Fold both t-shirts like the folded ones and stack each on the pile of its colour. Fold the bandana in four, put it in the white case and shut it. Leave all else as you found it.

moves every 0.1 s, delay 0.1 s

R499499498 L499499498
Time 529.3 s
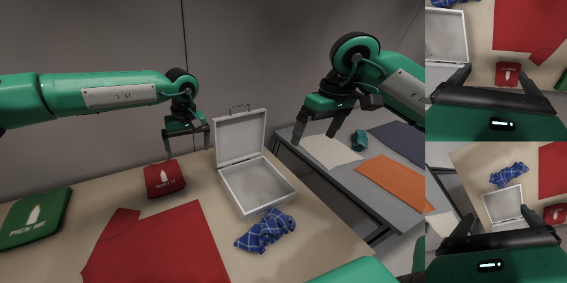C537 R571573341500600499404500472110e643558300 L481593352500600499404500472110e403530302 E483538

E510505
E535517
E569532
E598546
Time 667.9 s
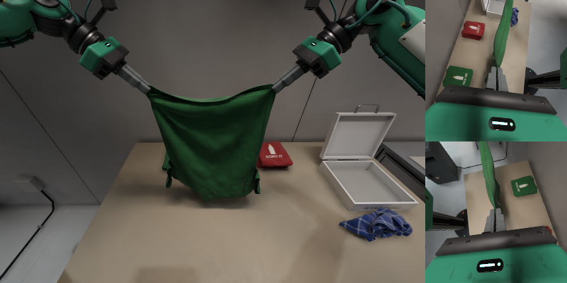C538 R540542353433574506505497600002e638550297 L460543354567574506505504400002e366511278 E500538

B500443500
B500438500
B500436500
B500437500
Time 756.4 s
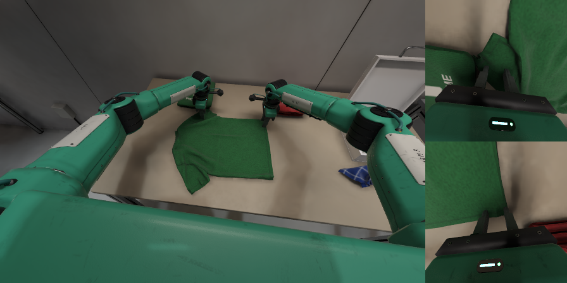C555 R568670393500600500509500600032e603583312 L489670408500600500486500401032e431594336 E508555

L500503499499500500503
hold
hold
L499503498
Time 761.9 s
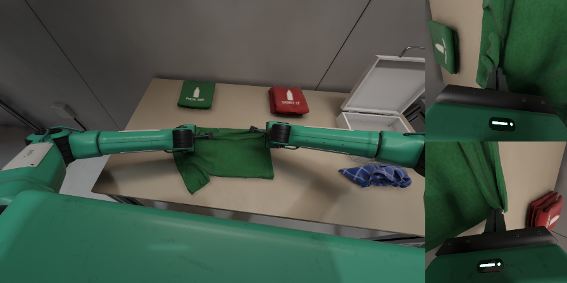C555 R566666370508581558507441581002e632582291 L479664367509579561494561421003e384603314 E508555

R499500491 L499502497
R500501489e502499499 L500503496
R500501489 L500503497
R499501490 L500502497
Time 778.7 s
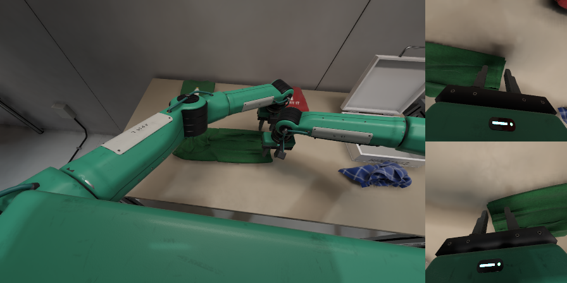C555 R561658337500600499400500509039e635571291 L564658373500600499600500490039e484585328 E508555

R500517502 L499517500
R500517501 L499516499
R499515500 L499515499
R499513500 L498513499
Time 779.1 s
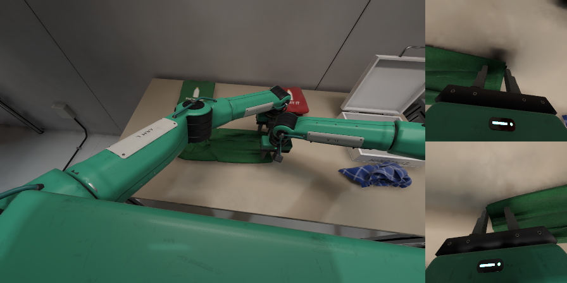C555 R562665338500600500400500509039e633574291 L564665373500600500600500491039e487588324 E508555

R499510499 L499509498
R499506499 L499506498
R499504499 L498504498
R500503500
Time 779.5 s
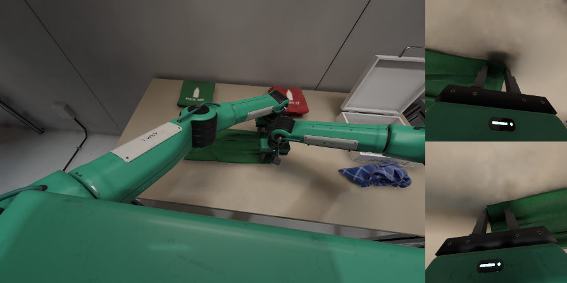C555 R562670339500600500400500509038e633577292 L564669374500600500600500491039e490590322 E508555

L498504499
R500502500500500500500
hold
R500503499500500500497 L498504499500500499496
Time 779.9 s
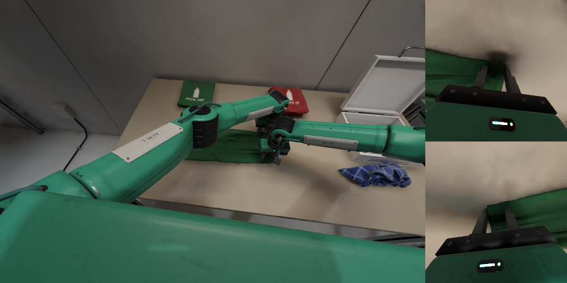C555 R562670339500600500400500509038e633577292 L564669374500600500600500491039e491589322 E508555

R499502499
R498502500500500499493 L498504498500500499495
L497504498
R499502499500500499495 L497504499500500500494
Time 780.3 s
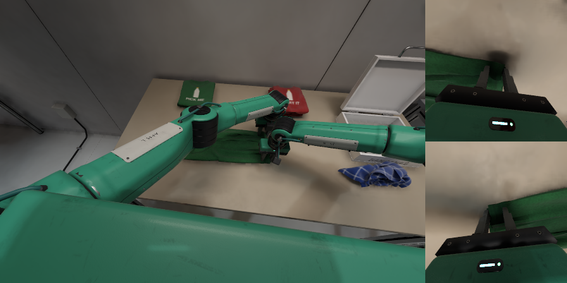C555 R561670339499600501400499509030e633577292 L564669374500600501600500491031e490590323 E508555

R498502499 L496504499
R498503499500500500494 L497504499500500499495
L496504499
R498502499499500499495 L496504499500500499494
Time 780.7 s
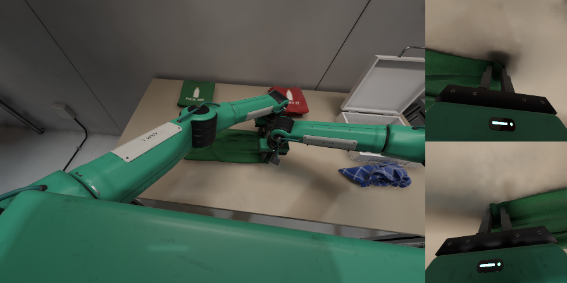C555 R561670339500600501400500509020e632577293 L563669374499600501600501491021e489590323 E508555

R497502499
R497503500500500500495 L497504499500500499495
L496504499
R498502499500500500497 L496504498500500500496
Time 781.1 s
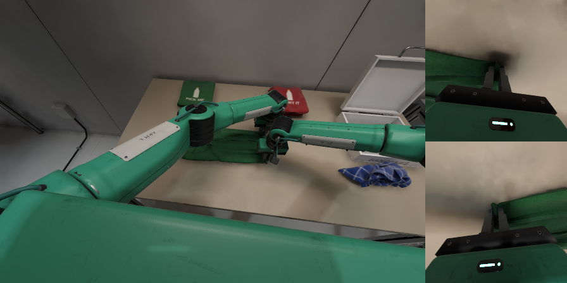C555 R560670339500600500400500509011e632577293 L563669374500600501600500491011e488590324 E508555

R497503499
L496504499
R497502499
L495504499
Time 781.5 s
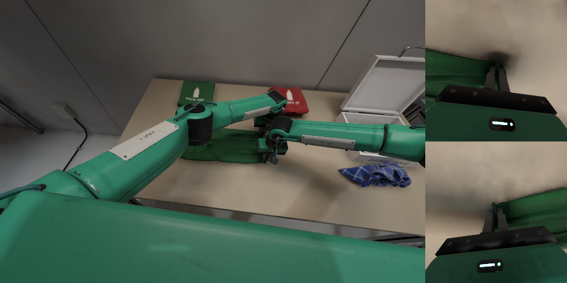C555 R560670339500600501400500509008e631577293 L562669374500600501600500491007e487590324 E508555

hold
R498503499 L496504499
hold
hold
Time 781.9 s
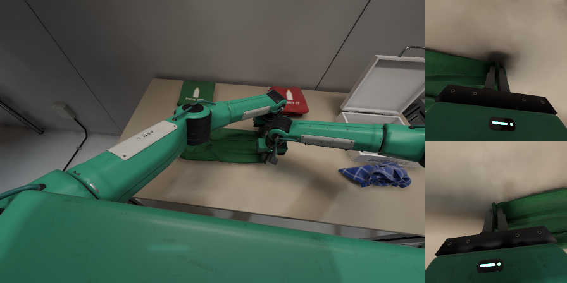C555 R559670339500600501400500509008e631577294 L562669374500600501600500491007e486590325 E508555

hold
hold
Re501516494
Re502526489
Re502526488
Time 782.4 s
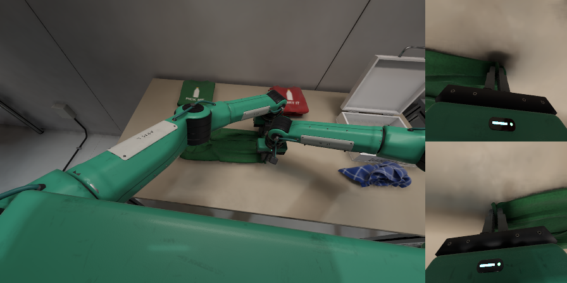C555 R559669339500600501400500509008e631579293 L562669374500600501600500491007e486590325 E508555

Re500525489
R499499498e500519491 L496500499
R499492498500500499500 L496493499499499499500
R497483499500500498500 L495484499499499498500
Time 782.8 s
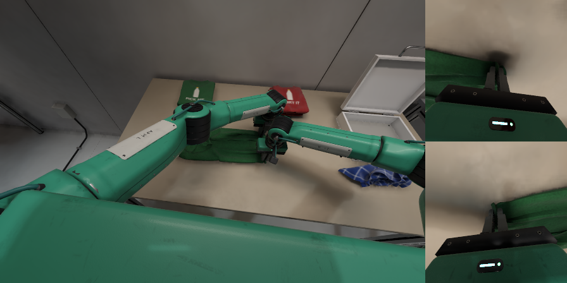C555 R559669339500600500400500509008e632588288 L561668374500600500600500491006e485590325 E508555

R494472500500500497500 L493472499499500497500
R490467499499500497500 L490466499498500496500
R489466499499500497500 L488466499498500496500
R486468499500501497500 L486468500498500497500
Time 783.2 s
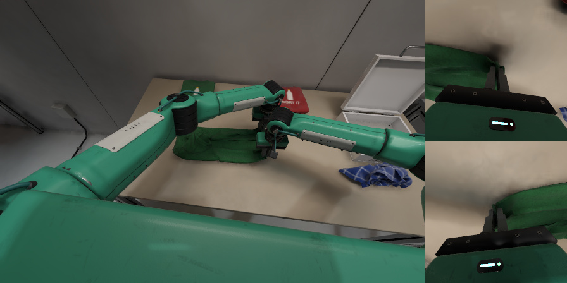C555 R556658339503600500400504509007e632585290 L559658374504600498600495491006e476587331 E508555

R483470500500500497500 L484469499498500497500
R480472500499500498500 L481471500498500497500
R477474500499500498500 L477474500498500497500
R475475501500500497500 L475476500498500497500e471498507
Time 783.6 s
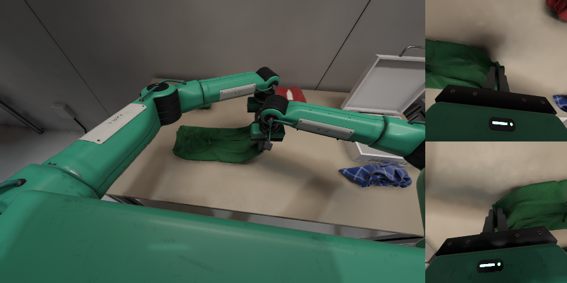C555 R549645339507600499401507509007e628580295 L552645374509600496599491491006e464582336 E508555

R473477501500500497500 L474477501498500497500
R472479501 L473479501498500497500
R471482500499500498500 L471481500498500497500
R470483500500500497500 L470483500498500497500
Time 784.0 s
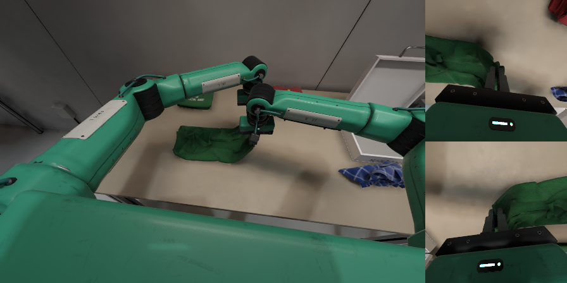C555 R539636340510599499401510509007e619577303 L541636375513599493599486492006e450581340 E508555

R468485500500500497500 L469486501498500497500
R468488501500500498500 L468487501498501497500
R468490501500500498500 L468489500498501497500
R468491501499500498500 L467491500499500497500
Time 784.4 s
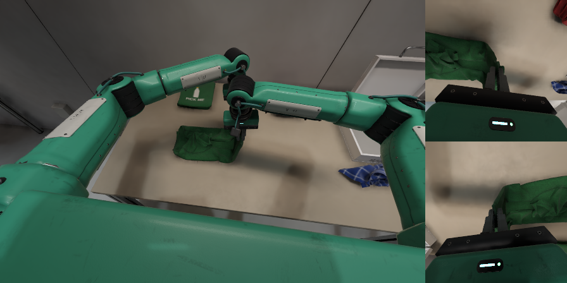C555 R526631341514599498401514509007e608574312 L528630376517598491598482492006e436580341 E508555

R467493500499500498500 L467493500498500497500
R466495500500500498500 L467495501498500498500
R466498501500500498500 L467498501498500498500
R467500501500500498500e464495511 L467500501498500497500
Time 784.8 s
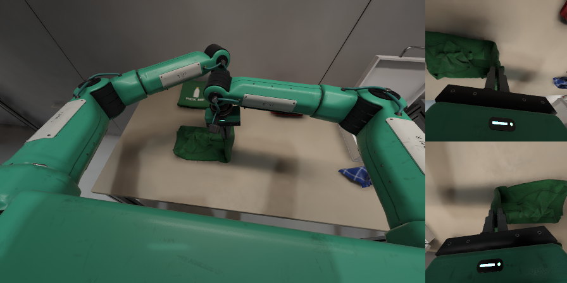C555 R512628342518598497402518509007e594573318 L514628376521597488597478492006e422580339 E508555

R467502501500500498500e463493510 L467502501499500497500
R467503501500500498500e462497508 L467503500499500497500
R468504500500500498500e464503505 L468504500498500497500
R469506500500500498500 L468506501498500497500
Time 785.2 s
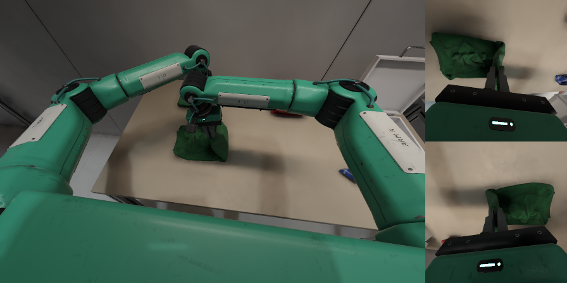C555 R498629343521598497403521509007e578571322 L500629377526596486596473493006e409582336 E508555

R469510500500500498500 L469509501498500498500
R470513501500500498500 L470512500498500498500
R472515501500500498500 L472514500498500497500
R473516501501500498500 L473517500499500497500
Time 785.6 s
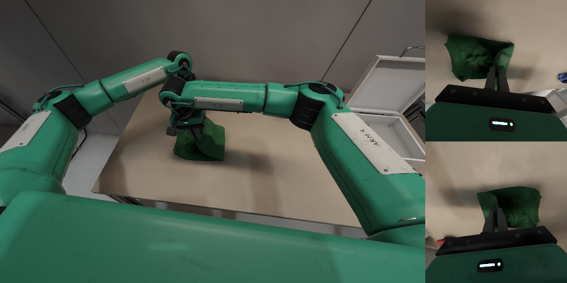C555 R484634344525597496404525509007e563573323 L487634378529594483595469494006e398584331 E508555

R474518500501500498500 L475518501499500497500
R476521500500500498500 L476521500498500497500
R479524500500500498500 L478523500498500497500
R482526500500499497500 L482526500498500497500
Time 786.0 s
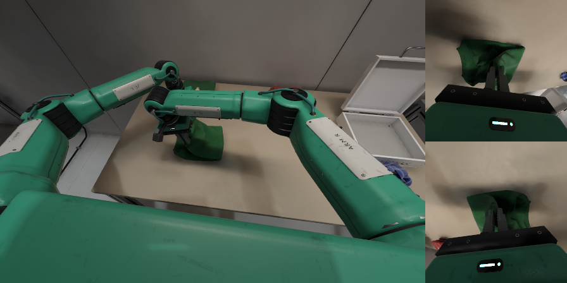C555 R474643345528596496405528509007e549576322 L476643379534592481593464495006e391588326 E508555

R486528499500499497500 L486528500498500497500
R490528499500500498500 L489528500499500497500
R493526499500500498500 L492525499499500497500
R496520500 L496520499499500497500
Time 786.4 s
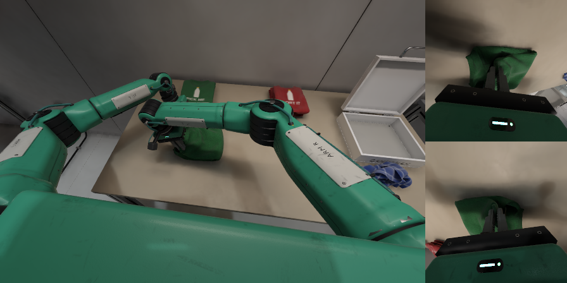C555 R468655345532595495406533508007e537582318 L471655380538590478591460495006e388593322 E508555

R498515499501500499500 L498515499
R499509499 L500509499500500499500
R500503499500500500500 L501503499
R501500499
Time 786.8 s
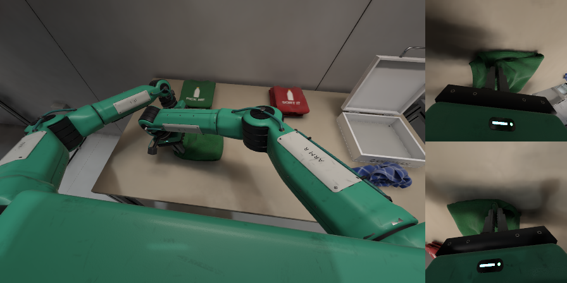C555 R466661345534594496406534508007e533585316 L469661380541588477590457496006e389596320 E508555

hold
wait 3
R503499499 L502499499
L503498499
hold
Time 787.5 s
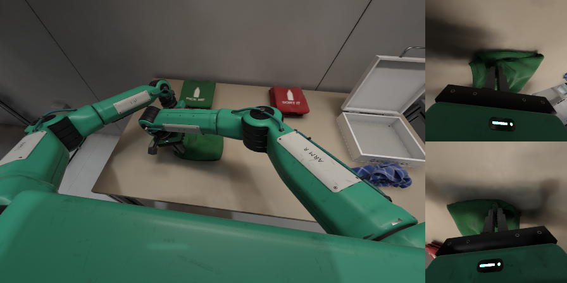C555 R467661345534594495406534508007e533585316 L470661380541588478590457496006e389596320 E508555

hold
hold
R501500498 L500501500
R500501498500500500518 L498503500499500500520
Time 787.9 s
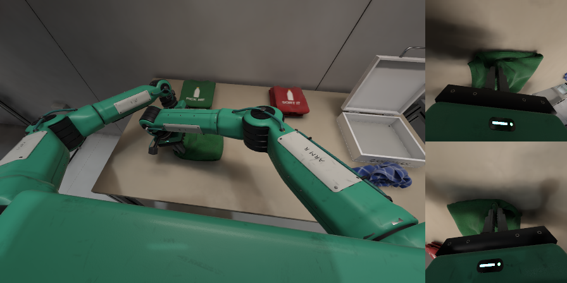C555 R467661345534594495406534508007e533585316 L470661380541588478590457496006e389596321 E508555

R497500499500500501500 L496501500499500501500
R493497500500500503513 L492497500500500503519
R488493500501500508500 L486493501501501507500
R486490500502500513506 L482491501502501510506
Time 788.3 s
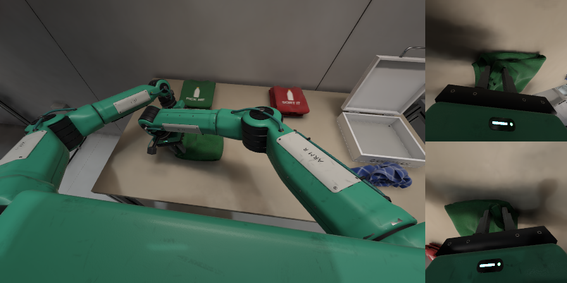C555 R465661345531595495405531508028e532586316 L467661380538589477592460496029e389596321 E508555

R491484500502500515500 L485486502502501511500
R498479498502500513504e528499508 L490480502502501511504
R502478497502500509500 L496478503501501509500
R502480497501500506500 L498480502500501507500
